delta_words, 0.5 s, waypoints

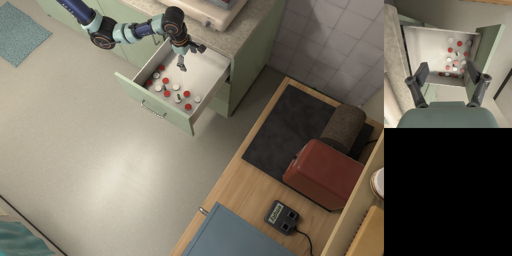R -97 984 684, 14 99 -3, -45 4 -89, 85. Base. Camera 1337, -8 93 36, 100 8 0

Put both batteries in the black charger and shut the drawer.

R left 40 down 110 away 3 tipnear 13 cw 6 tipright 18 close 37 B500500500
